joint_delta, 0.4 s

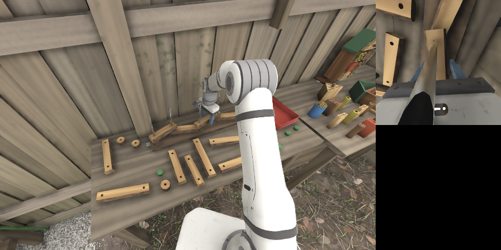R joints -23 46 84 0 50 59, 633 240 68, 0 0 -100, 59 81 0, 58. Torso joints 534. Base. Head 16 48. Camera 0 172 713, 64 18 -74, 27 -96 0

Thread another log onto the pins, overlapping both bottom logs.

R500478495500527500500 B500500500 E499500
